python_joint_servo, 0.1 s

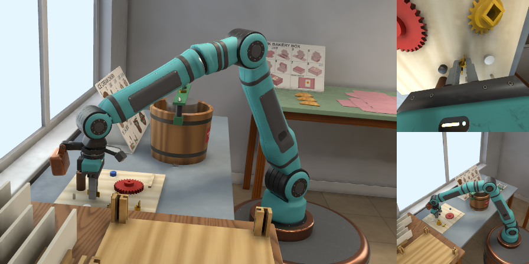R joints -42 24 93 0 63 29, 652 529 31, 0 0 -100, -22 97 0, 16. Base. Camera 168 1664 645, 15 -94 -31, -98 -18 8
arm.servo_j([-0.731, 0.412, 1.627, -0.004, 1.097, 0.508])
arm.gripper.move(0.016)
base.move(0.000, 0.000, 0.000)

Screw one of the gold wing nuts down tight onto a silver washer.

arm.servo_j([-0.700, 0.377, 1.615, -0.004, 1.145, 0.520])
arm.gripper.move(0.000)
